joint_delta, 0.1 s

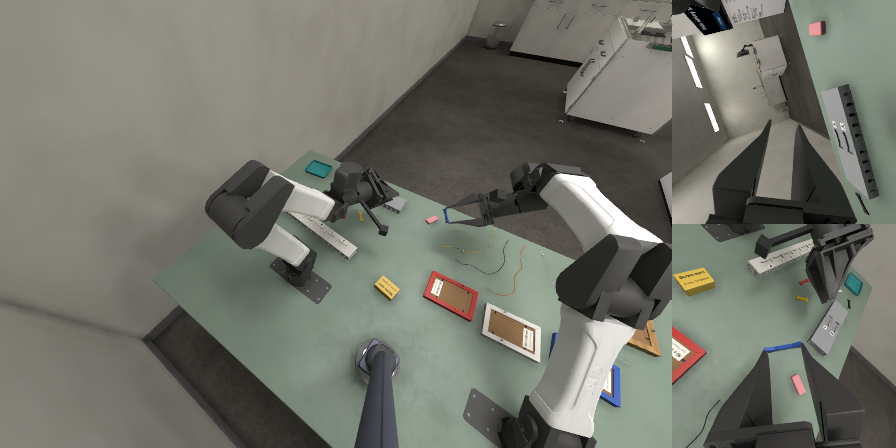R joints 24 44 56 75 38 55, 403 22 158, -27 74 -61, 57 63 52, 39. L joints 5 -21 161 -36 76 61, 400 194 125, 92 -32 -24, -7 48 -88, 30. Camera -101 44 637, 48 36 -80, 60 -80 0

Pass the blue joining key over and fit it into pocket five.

R498500521493471520490 L584515528398540491500
